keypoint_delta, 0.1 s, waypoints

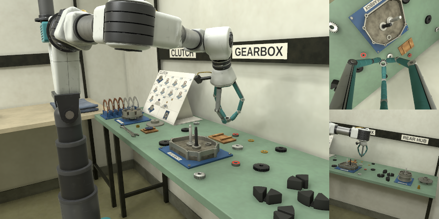R 209 263 958, 14 94 32, 57 -34 75, 19, tips 0 -17 199, 11 7 199, -15 8 199. Base. Camera 416, -1 22 97, 100 6 0

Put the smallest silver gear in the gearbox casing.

R449496555493501479477517459t500512496i490494496m515488493 B500500500
